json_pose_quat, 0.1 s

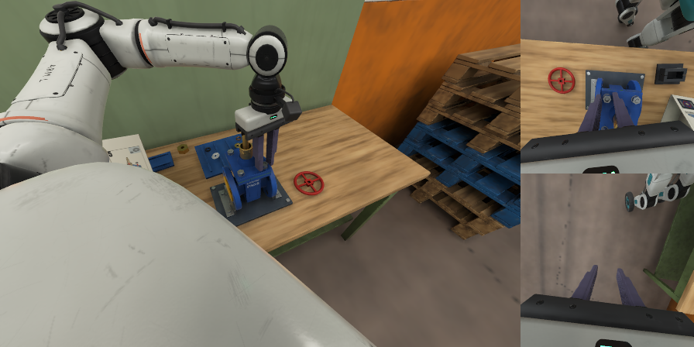R 382 -588 1127, 0 0 -100, 40 92 0, 45. L 397 260 989, -1 0 -100, -97 24 1, 26. Base. Head 40 49. Camera 130 50 1330, 50 43 -75, 64 -76 0
{"right": {"position": [0.382, -0.588, 1.127], "rotation": [0.002, 0.205, 0.979, 0.000], "gripper": 0.045}, "left": {"position": [0.397, 0.260, 0.989], "rotation": [0.001, 0.618, -0.787, -0.004], "gripper": 0.026}, "base": [0.000, 0.000, 0.000], "head": [0.700, 0.850]}

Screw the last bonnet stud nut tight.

{"right": {"position": [0.382, -0.588, 1.128]}, "left": {"rotation": [0.001, 0.684, -0.729, -0.003]}}
